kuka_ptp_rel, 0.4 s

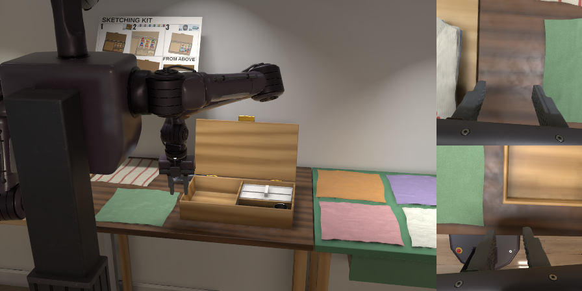R joints 88 52 -115 133 -69 -25 161, 312 -172 130, 11 0 -99, 10 -99 1, 34. L joints -24 -7 6 134 -20 -90 8, 382 220 144, 34 -2 -94, -5 -100 0, 60. Torso joints 819. Base. Camera -1003 -537 814, 92 16 -36, 17 -99 -1

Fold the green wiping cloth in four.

R: PTP_REL {A1 0.06, A2 0.21, A3 -0.02, A4 0.19, A5 -0.01, A6 -0.04, A7 -0.04}
L: PTP_REL {A1 -0.11, A2 0.09, A3 -0.09, A4 0.12, A5 -0.01, A6 0.01, A7 0.13}
SET_base({forward 0.1, left 20.6, turn_left 0.02})
